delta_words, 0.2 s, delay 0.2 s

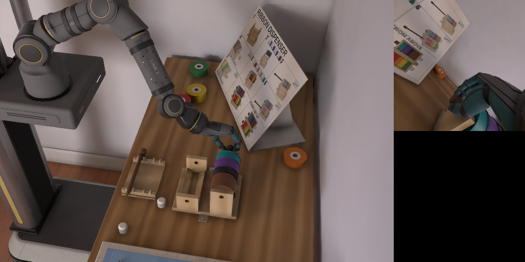R 95 943 888, 34 94 -7, 92 -34 -17, 17, tips 13 25 104, 17 54 105, 4 54 105. Base. Camera 1024, 0 70 71, 100 0 0

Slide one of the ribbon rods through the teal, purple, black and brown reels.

R left 1 down 1 near 3 cw 1 close 15t499513496i500493498m500493497 B500500500
